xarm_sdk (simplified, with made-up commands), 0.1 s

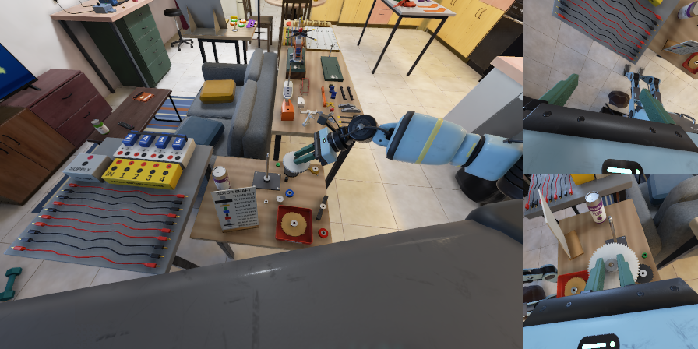R 538 -200 191, 21 71 -67, 96 -29 -1, 23. L 309 430 510, 0 0 -100, 0 -100 0, 110. Base. Head -9 55. Camera 171 -12 652, 57 -9 -82, -16 -99 0
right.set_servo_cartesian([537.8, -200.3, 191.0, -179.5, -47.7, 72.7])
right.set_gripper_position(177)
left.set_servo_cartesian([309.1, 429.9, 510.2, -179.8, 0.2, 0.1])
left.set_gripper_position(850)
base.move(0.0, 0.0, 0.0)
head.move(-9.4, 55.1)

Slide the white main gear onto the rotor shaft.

right.set_servo_cartesian([553.0, -167.2, 221.6, -179.4, -47.8, 72.8])
right.set_gripper_position(76)
left.set_servo_cartesian([308.9, 429.8, 509.9, -179.9, 0.2, 0.1])
base.move(-0.1, -0.2, 0.0)
